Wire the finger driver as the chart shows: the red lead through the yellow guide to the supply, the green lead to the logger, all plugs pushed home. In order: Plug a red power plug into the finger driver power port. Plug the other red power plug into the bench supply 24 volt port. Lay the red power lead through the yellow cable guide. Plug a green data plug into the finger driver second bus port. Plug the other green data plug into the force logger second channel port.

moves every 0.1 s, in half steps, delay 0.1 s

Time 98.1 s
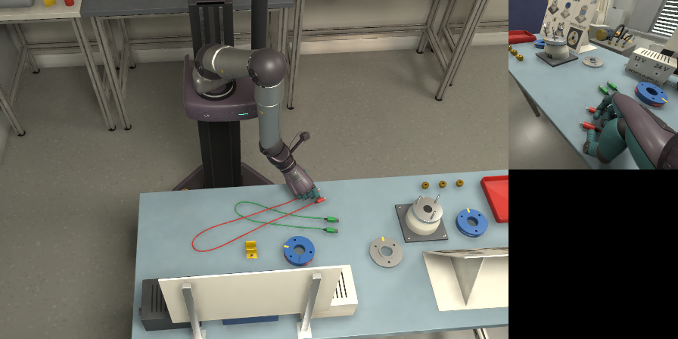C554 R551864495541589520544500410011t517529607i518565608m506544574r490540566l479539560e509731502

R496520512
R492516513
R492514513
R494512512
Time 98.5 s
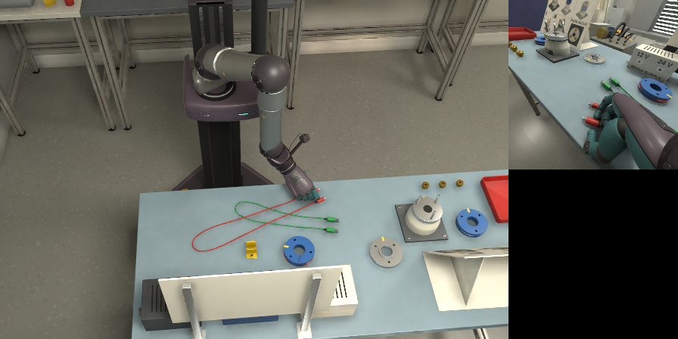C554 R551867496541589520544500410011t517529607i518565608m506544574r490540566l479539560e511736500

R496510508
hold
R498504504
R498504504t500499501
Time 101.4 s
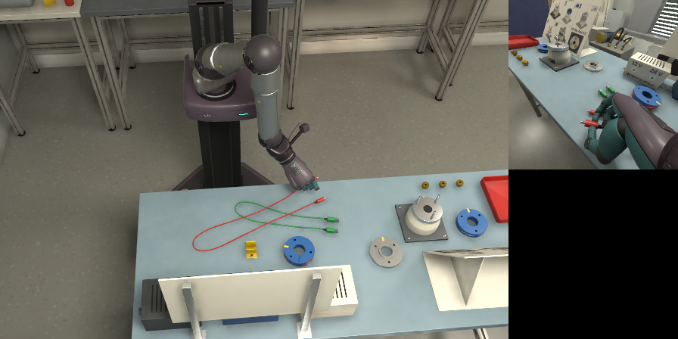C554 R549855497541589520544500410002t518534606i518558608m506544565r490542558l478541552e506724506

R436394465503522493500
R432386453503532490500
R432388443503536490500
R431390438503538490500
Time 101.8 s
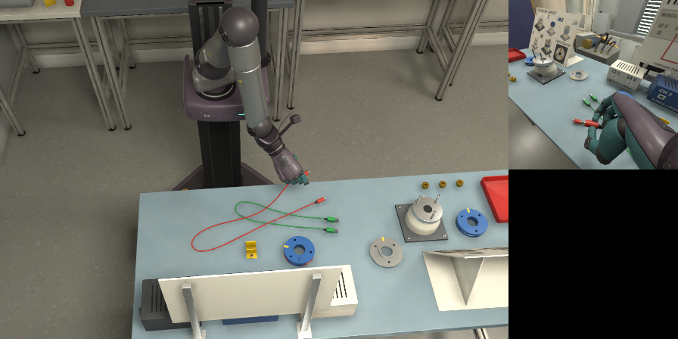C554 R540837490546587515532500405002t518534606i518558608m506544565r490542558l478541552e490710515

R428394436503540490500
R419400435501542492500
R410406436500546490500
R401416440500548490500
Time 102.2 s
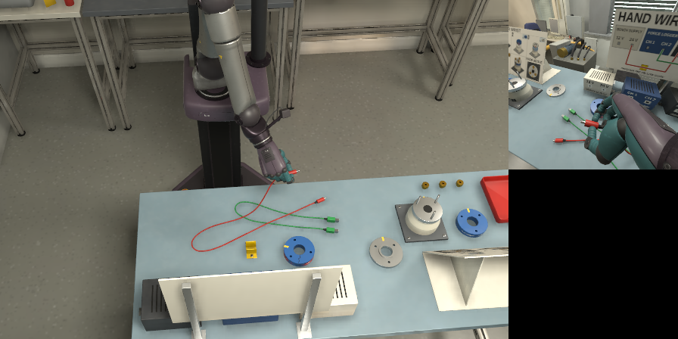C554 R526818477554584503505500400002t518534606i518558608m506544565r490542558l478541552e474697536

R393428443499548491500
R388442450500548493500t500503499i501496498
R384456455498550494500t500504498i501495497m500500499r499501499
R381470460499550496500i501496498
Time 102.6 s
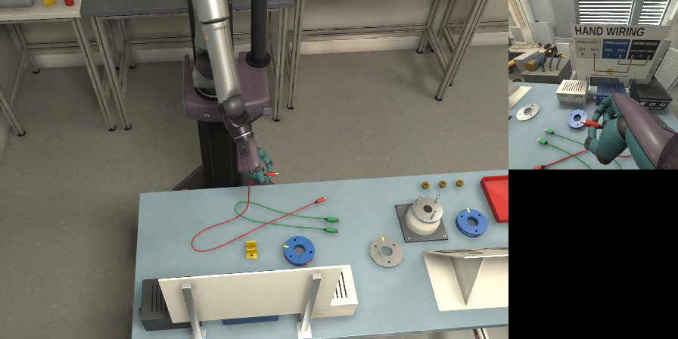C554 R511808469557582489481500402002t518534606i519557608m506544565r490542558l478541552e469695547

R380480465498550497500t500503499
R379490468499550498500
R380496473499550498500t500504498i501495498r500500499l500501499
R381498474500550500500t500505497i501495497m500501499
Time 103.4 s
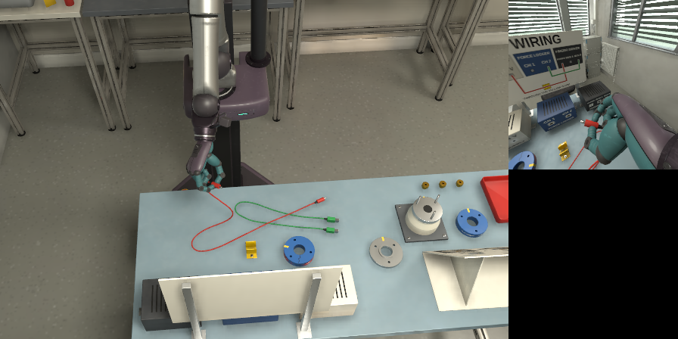C554 R469805456541581458428501431002t518534606i519557607m506545563r490543556l478542551e470694551

R429516455505550507500i501492496e549512438
R450542454506550505500e571524410
R468570459509550506500e586538387
R476596466509550506500e595556371
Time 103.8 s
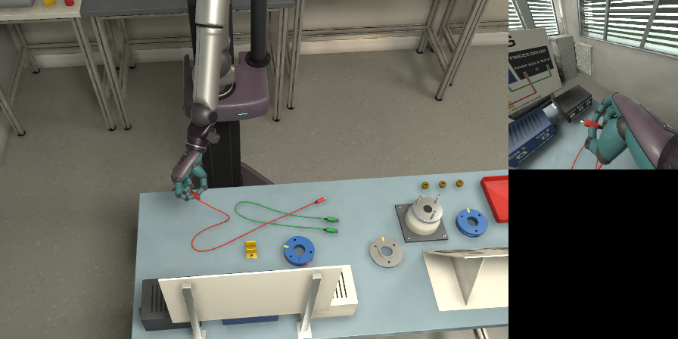C554 R459809449528583451413501451002t518534606i519557607m506545563r490543556l478542551e475696543

R481612470509548506500t501507497i501493497
R484624467511548505500i501494497m500500499
R485628462511548505500t501506498i501495498
R487628450512546504500i501494497
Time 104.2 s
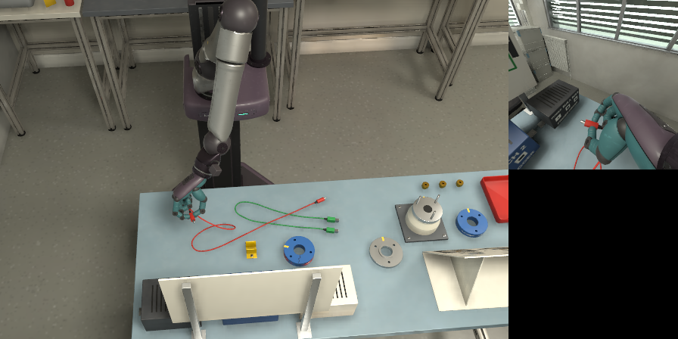C554 R455827443512586451403501477002t518534606i519557608m506545563r490543556l478542551e491706521

R488626442511542502500t500507496i501493496
R488618432509532499500t501508496
R491608428506522498500
R496584429503512498500
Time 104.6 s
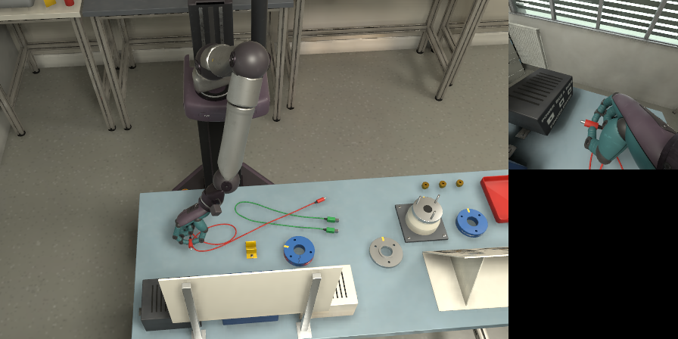C554 R453849433500589455400500500002t518534606i519557608m506545562r490543556l478542551e497725501

R499558437
R500532456500502500500
Rt500506497i501495497
Rt500504498i501497498m500500501
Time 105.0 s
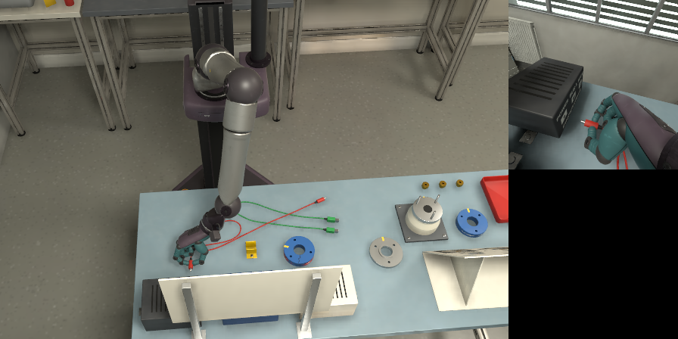C554 R453859423499590456400500504002t518534606i519557608m506545562r490543556l478542551e493737490

hold
Rm500499502r500500501l501499501
hold
R498498494500498500500t501505498i501494498
R499498481500494500500t501507497i501493497
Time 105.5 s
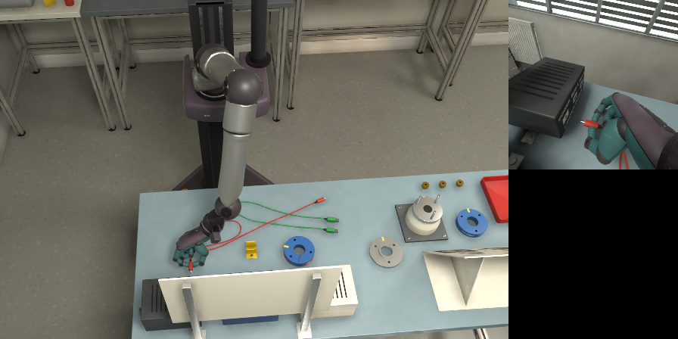C554 R453859422499590456400500504002t518534606i519557608m506544564r490543557l478541552e493738490

R498498470500492500500i501493496m500501499r500500499l500501499
R498498467i501493496
R498498470500496500500
R499498478
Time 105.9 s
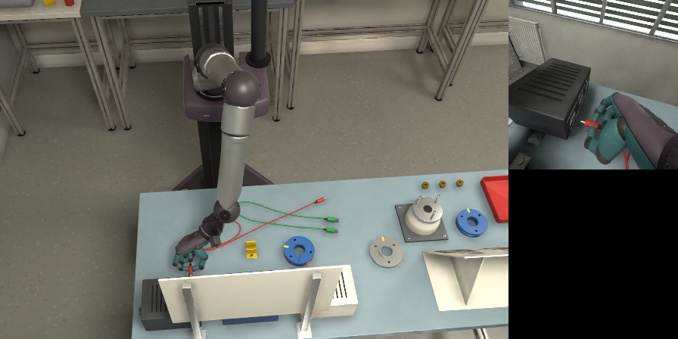C554 R453859418500590456400500500002t518534606i519557607m506545564r490543557l478542551e491739488

R498498484
R501498487
R500500490
hold
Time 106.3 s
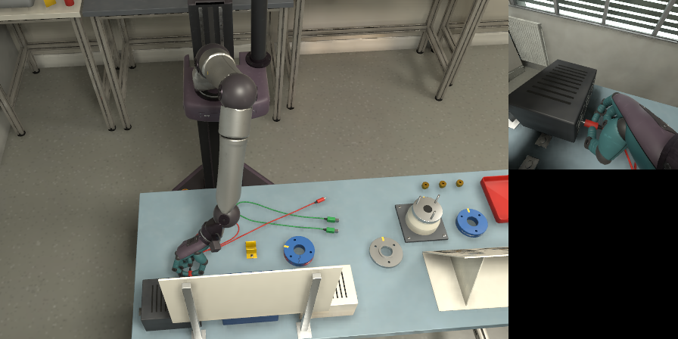C554 R453859414500590456400500500002t518534606i519557607m506545563r490543557l478542551e490740487

Rt501509496i501492496m500500499r500501499
R499498498t501511495i501490495
Rt501512494i502489494
Rt502514493i503488493
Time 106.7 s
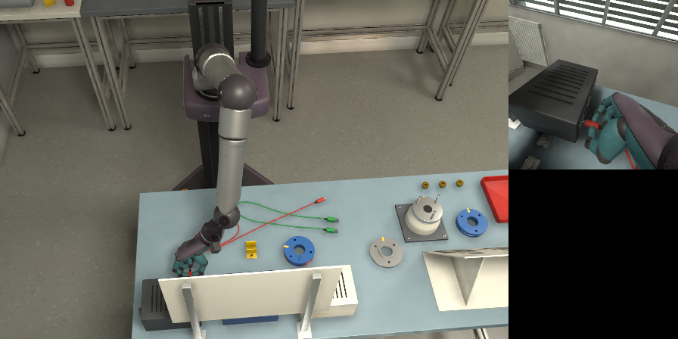C554 R453859414500590456400500500001t518535606i518557608m506545563r490543556l478542551e489740487

R499498498t502516491i503486491
R500498493
R501496487
R501496484
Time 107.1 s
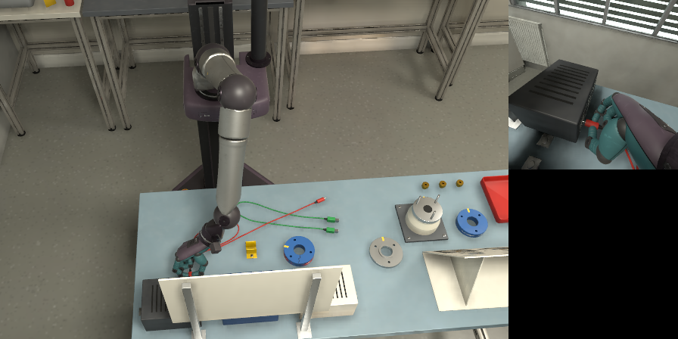C554 R453859414500590456400500500001t517535606i519557608m506545562r490543556l478542551e489740487

R502494482
R502496479
R503496476
R503496480
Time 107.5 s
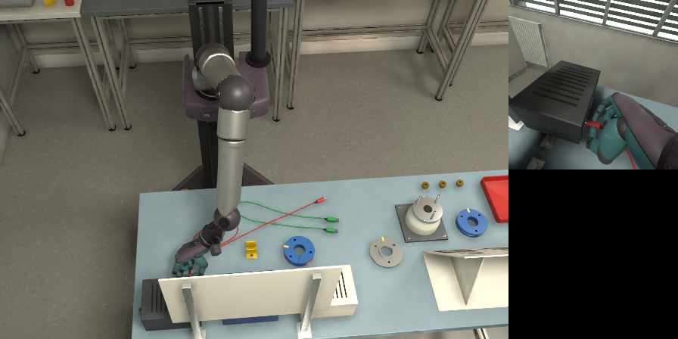C554 R453859412500590456400500500001t515535606i519557608m506545562r490543556l478542551e488741486

hold
Rt506515492i503485491
hold
hold
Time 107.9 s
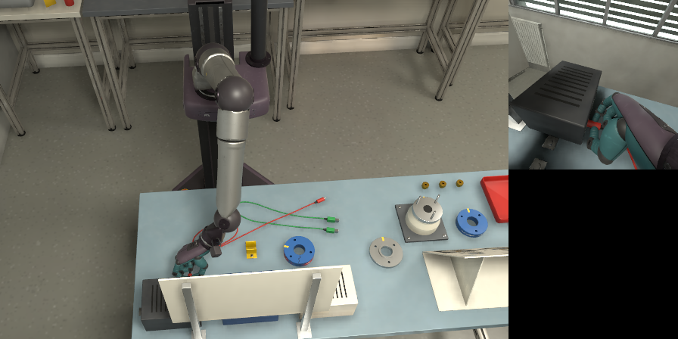C554 R453859411500590456400500500000t514536605i518557608m506545562r490543556l478542551e488741486

R501496494t505512494i502488493
R501496502t502505498i501495498
R501496502t500499500i499500500
R502492503t500496501i495502499e506494505
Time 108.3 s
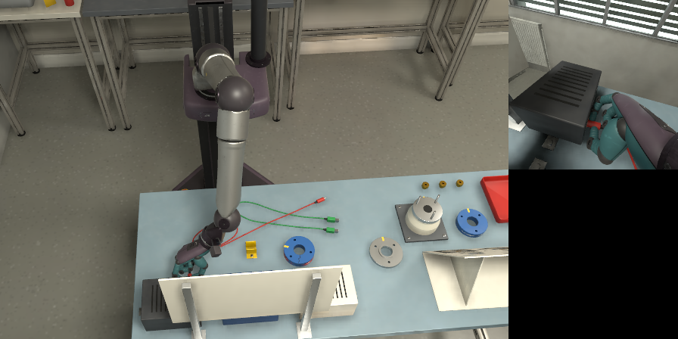C554 R453858411500590456400500500001t515536605i522558609m506545562r490543556l478542551e488741486

R501470512t499494502i498504499e503476515
R502438520500498500500t501493501i499507499m500499505r500500503l500500502e501450529
R509406530497490500500t502497500i498506499m500499506r500498506l501498505e503420552
R521392539493480500500i499503500m500500506r500499504l501497504
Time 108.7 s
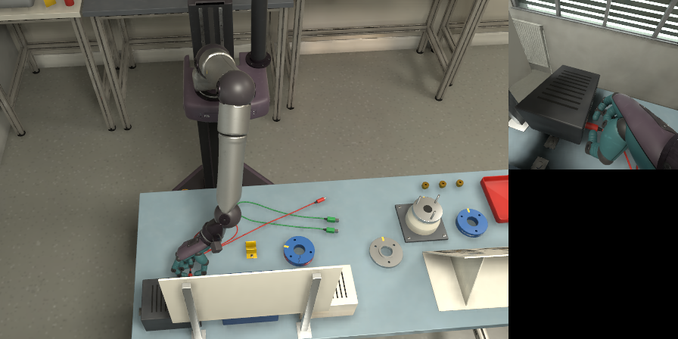C554 R454853412500590456400500499011t515529607i518564608m506544565r490543558l478542552e488738488

R542406549490468500500t502501500m500500506r500498505l500498504
R562428556487460499500m500499505r500498503l500500503
R570456561486458498500m500499504r500498503
R571476562488458496500m500500502r500500502l500500502e543462557
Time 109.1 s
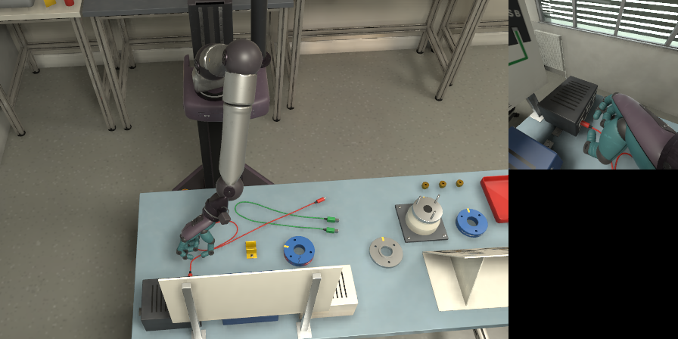C554 R462838420509587451402499481011t517529607i518565608m506543573r490540564l478540558e493723501

R570488563489458495500r500500502e499464540
R569494562491456494500
R571496558490452493500l501500501
R571496555490450493500
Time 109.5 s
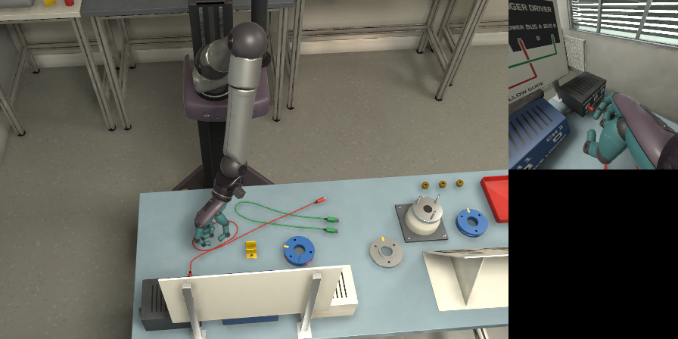C554 R474835430523583450409500458011t517529607i518565608m506544574r490540566l478539559e496717509

R572496552490450493500
R570498553493450493500
R569498552494452495500
R567498553497450495500
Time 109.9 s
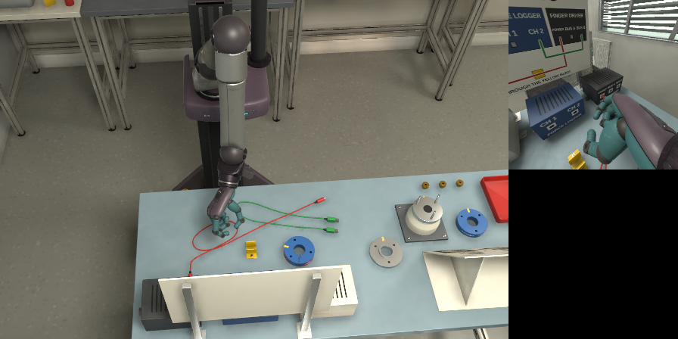C554 R487835439540580455425500434011t517529607i518565608m506544574r490540566l479539560e486712510

R568498550497450495500
R566498551498450497500
R566500551499452498500
R566498551500452500500
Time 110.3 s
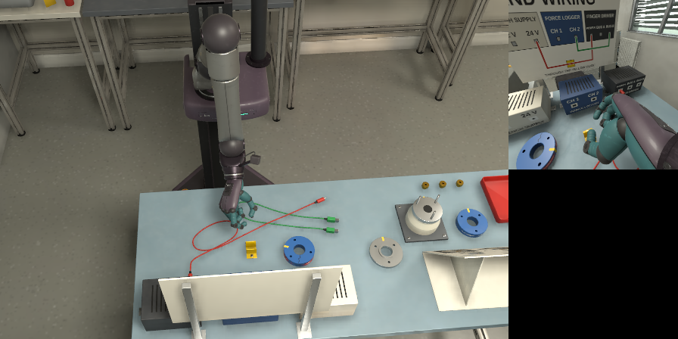C554 R499835448552578467446500416011t517529607i518565608m506544574r490540566l479539560e479711510

R568498550501450502500
R566498548502450503500
R569500549502450506500
R570500551502452506500
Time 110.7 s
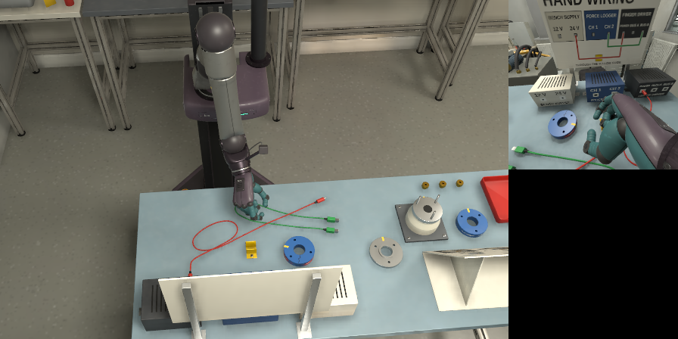C554 R510835457558580483472500404011t517529607i518565608m506544574r490540566l479539560e476711510

R572502552501452509500
R574506553501452509500
R575510554500452510500
R578516555498454511500e530508494
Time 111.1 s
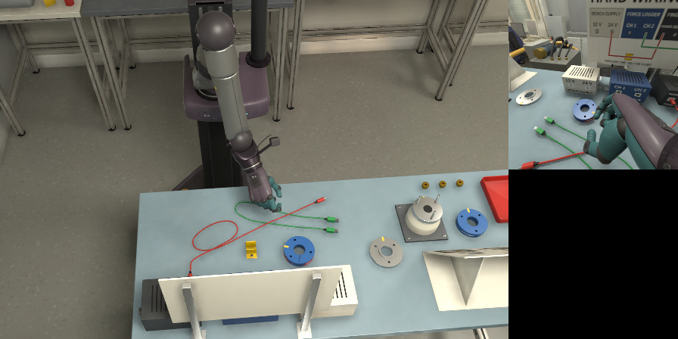C554 R523836466556583500500500400011t517529607i518565608m506544574r490540566l479539560e476710511

R579526556498454511500e542514487
R581536558496454512500e550522481
R578552558496454512500
R573564554496458512500
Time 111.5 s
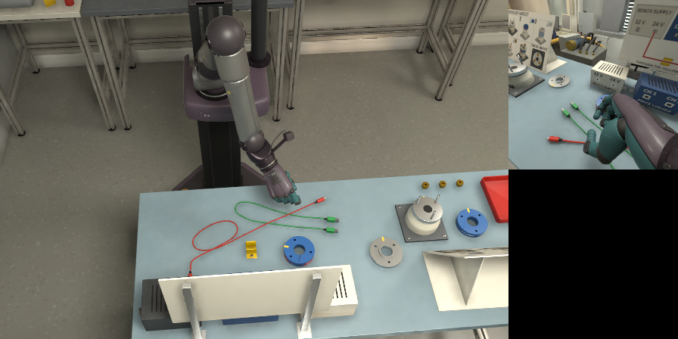C554 R536841476549586513527500404011t517529607i518565608m506544574r490540566l479539560e482712509

R559568544497468510500
R544562535
R526542523498492501500
R512522513
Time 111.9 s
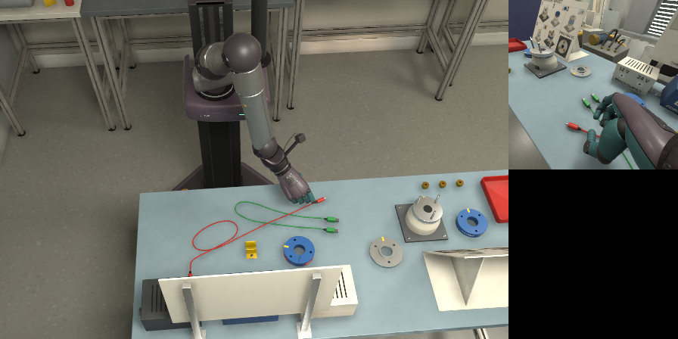C554 R546852483541589520543500410011t517529607i518565608m506544574r490540566l479539560e492720503

hold
hold
R498498501
hold
R506506501
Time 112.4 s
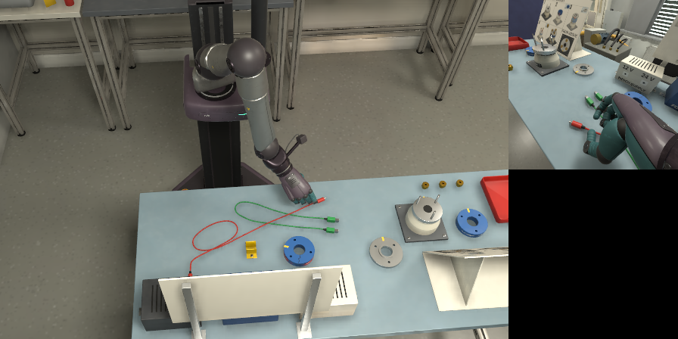C554 R547854484541589520543500410011t517529607i518565608m506544574r490540566l479539560e495723502

R522524504
R539542507500498500500
R545556507
R542556507
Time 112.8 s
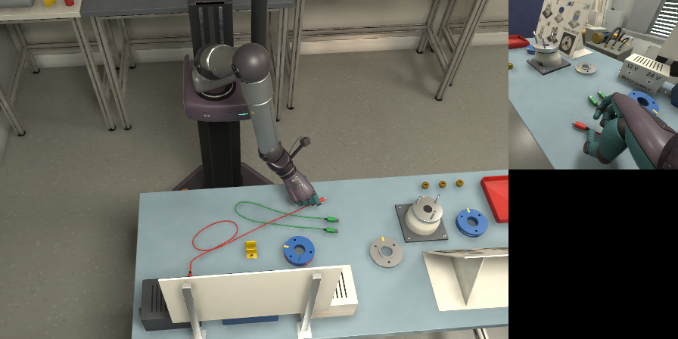C554 R552859484541589520544500410011t517529607i518565608m506544574r490540566l479539560e501729499

R528550505
R516542506
R506534505
R502524503
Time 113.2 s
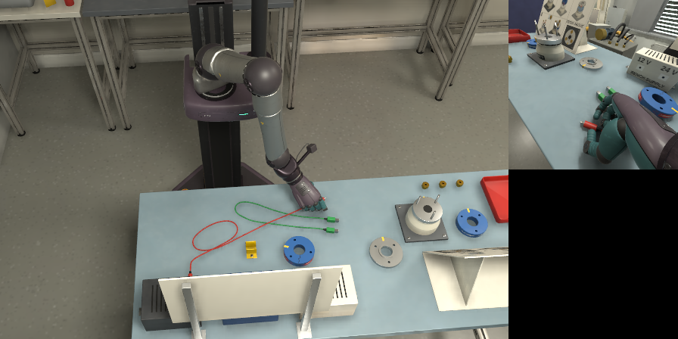C554 R556867485541589520544500410011t517529607i518565608m506544574r490540566l479539560e506735497

R498514501
hold
hold
Rt500503501i500497501
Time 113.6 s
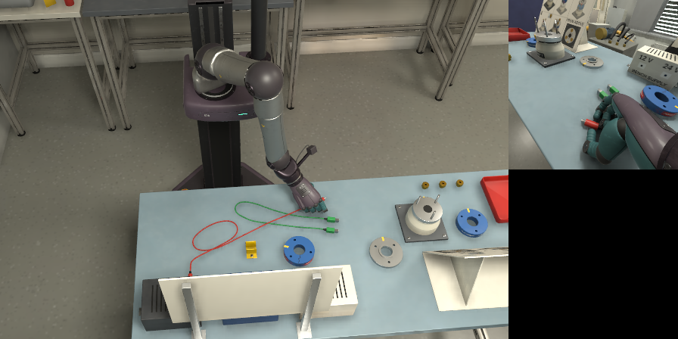C554 R556868485541589520544500410010t518529606i518565607m506544574r490540566l479539560e507738496

Rt499504501i500496501
Ri500496501
Rt499503500i500495500
Ri500495500
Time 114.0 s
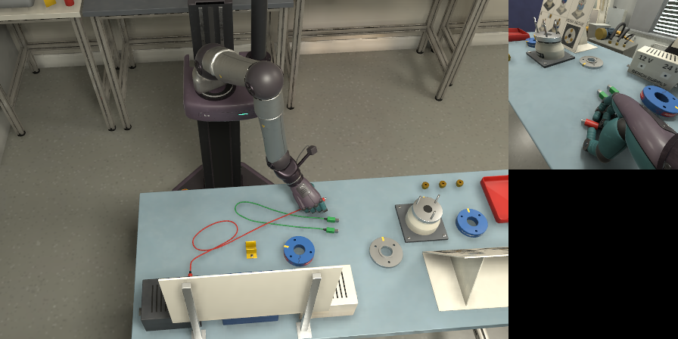C554 R557868485541589520544499410006t519532606i518561608m506544574r490540566l479539560e507738496

Rt499502500
Rt499498500i500500501
Rt499502499i500497499m500500499r500500499l500500499
Rt500506498i501494498m500500497r500500497l500500497
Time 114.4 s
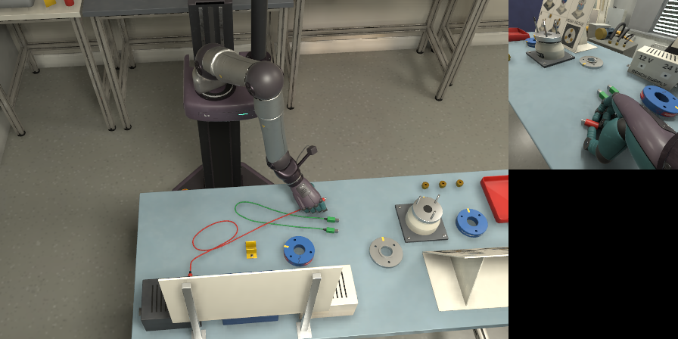C554 R557869485541589520544499410003t519533605i518558607m506544574r490540566l479539560e507738496

R496500505t500507497i501493497
R496490505t500507498m500500497r500500497l501500497
R498476504m500500497r500500497
R498460504t500506498i501495498m500500497r500500497l501501498
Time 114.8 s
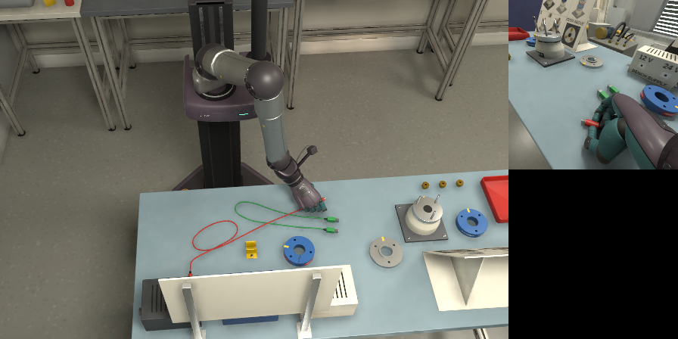C554 R557868485541589520544500410001t518534605i519557607m506544570r490540562l479540556e507737496

R498444501t500503499i501497499m500500497r500500497l500500498
R498436501500498500500t500502499m500500497r500500497l500500498e480442534
R498446501i500497499m500500497r500501498l500500498e482452530
Rm500501498l500501499e491472519
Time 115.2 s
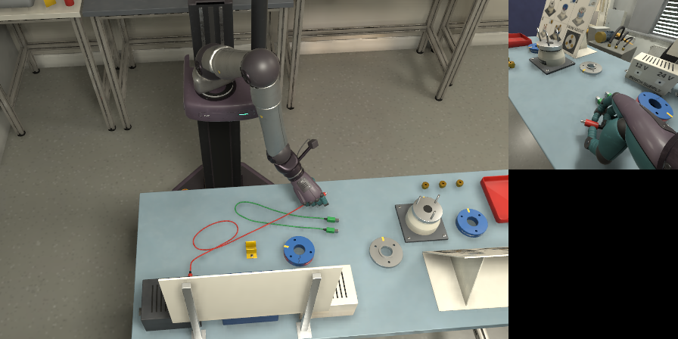C554 R557858485541589520545500411002t518534606i519557607m506544566r491540558l479540553e503728501

Rr499502500
R498496501
hold
hold
hold
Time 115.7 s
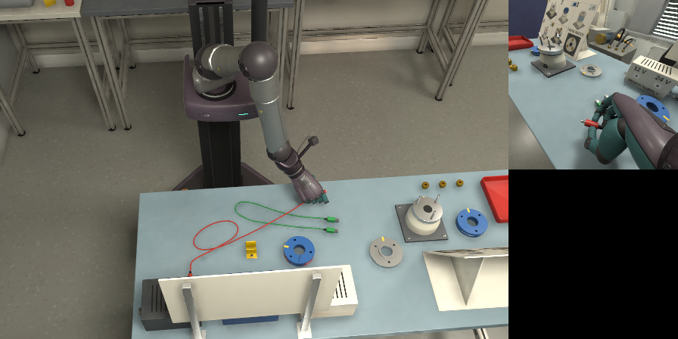C554 R557857485541589520545500411002t518534606i518557607m506545565r490542558l479541553e503727502

R492472489
R487446475500504500500
R483426466502518496500
R480426468503532493500
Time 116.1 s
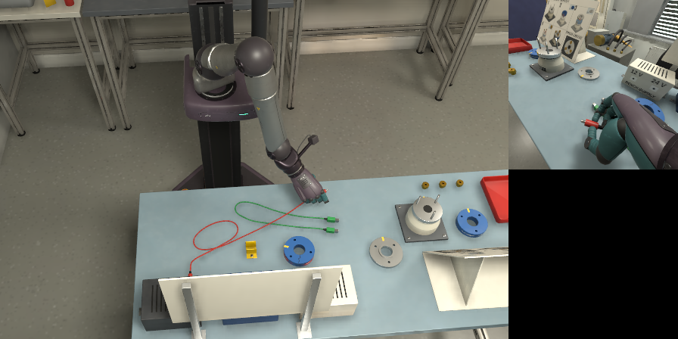C554 R556852482541589520544500410002t518534606i518557607m506545565r490542558l479541553e500724503

R482434471503542490500
R483438473502546489500
R483444473502546489500
R484446474502548489500
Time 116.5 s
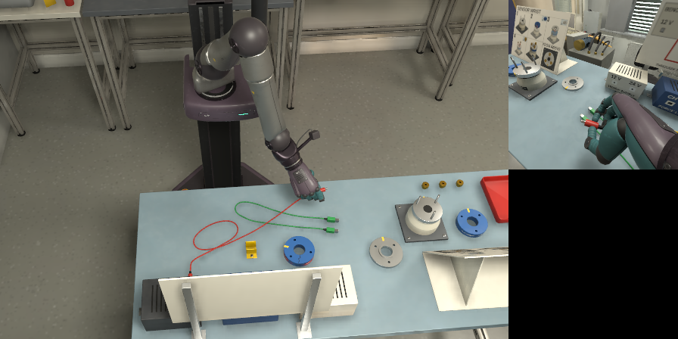C554 R553841477549586511522500402002t518534606i518557607m506545565r490542558l479541553e497715511

R484452474500548490500
R485454476500548490500t500503499r500501499
R484456474499548491500i501496498l500500499
R485458472499548491500
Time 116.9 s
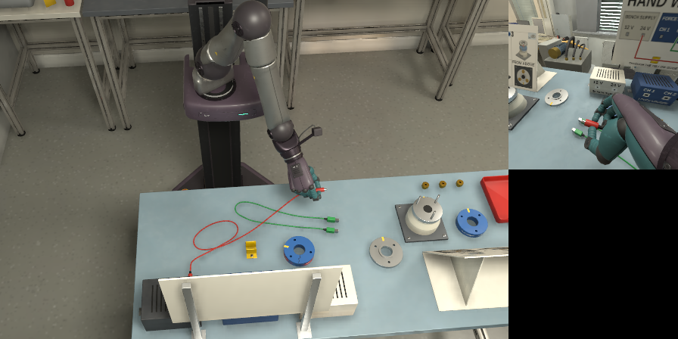C554 R551832471556583495491500400002t518534606i518557607m506545565r490542558l478541553e499709523

R485462472498548494500
R485466469498548497500t500504498m500500499r500500499
R483474466499548498500t500503498
R483484463499550498500t501504498l500501500
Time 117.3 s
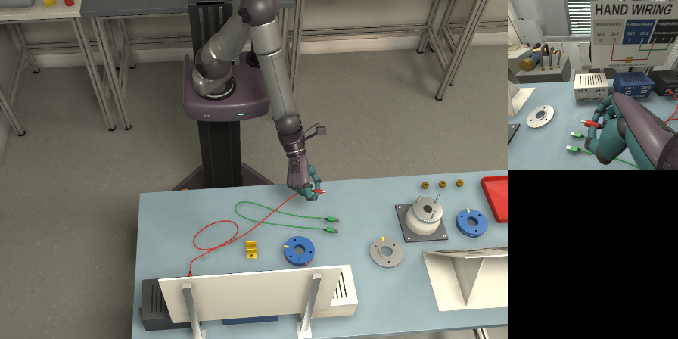C554 R549826466555581481467500406002t518534606i519557607m506545564r490542557l478541552e503707530

R482498461500550500500t501505498i501495498l500501499
R482510461500550500500i501494497m500500499r500501499
R483518463501550502500t501506497
R484526464502550503500t500504498i500496498
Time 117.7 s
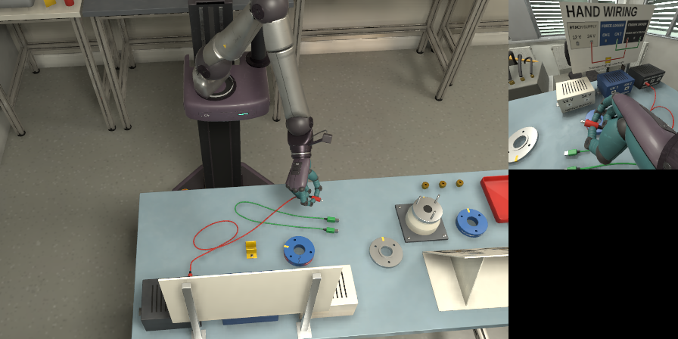C554 R546826458548581466442500419002t518534606i519557607m506545563r490543556l478542551e510709535

R487532468503550505500t500503499i500497499
R488536469503548505500i500498499m500500501r500500501l501500501
R489538471506548505500m500500502r500499501
R489540471508548504500l501499501
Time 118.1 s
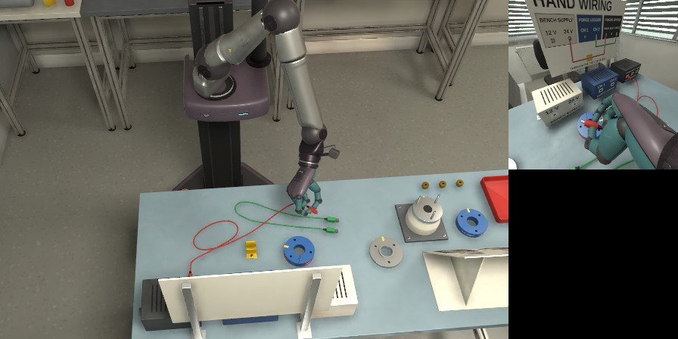C554 R544832452535582455421500438002t518534606i518557608m506545563r490543557l478542551e518715532

R487544472508548504500
R489546474510548503500
R490548473511548505500
R490548468512548504500
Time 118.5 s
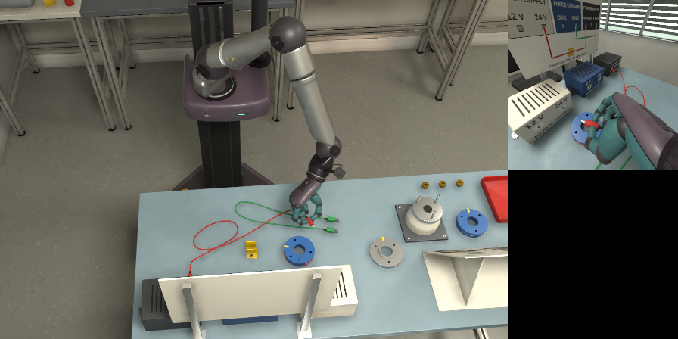C554 R542839447520585452407500462002t518534606i518557608m506545565r490542557l479541552e522723523

R492552464512548504500
R493554459513544501500i501496498
R492560447510536500500i501497498e515590438
R492562437507524500500i501496498
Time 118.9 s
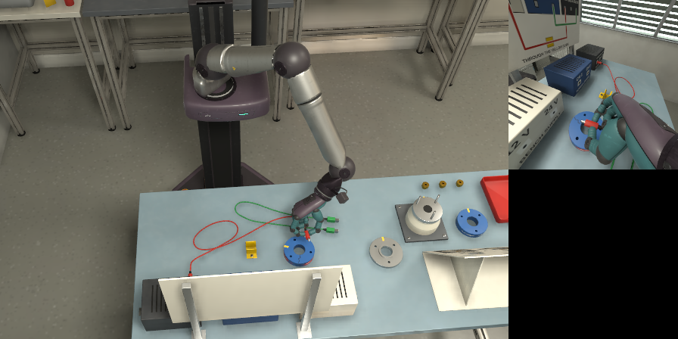C554 R540848440505589455401500489002t518534606i519557608m506545565r490542557l479541552e525735513

R494556433503514500500t501504498m500500499l500501500
R498544438t501505497i501495497r500501499l500501499
R497526458t501506497i501494497
Rt501507497m500500499
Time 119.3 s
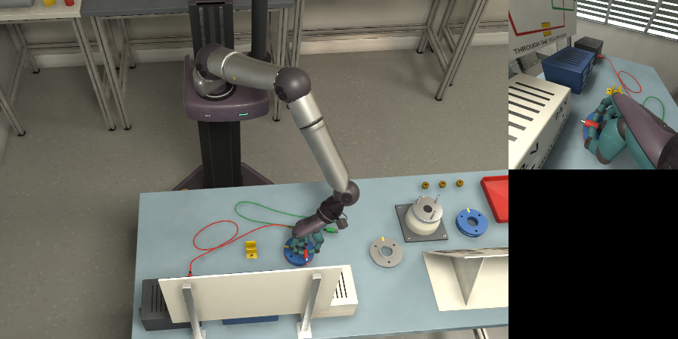C554 R539858430501590457400500498002t518534606i519557607m506545564r490543557l478542552e526749504

Rt500504498i500496498r500500499
Rt501502499i500498499
Rm500500501r500500501l500500501
hold
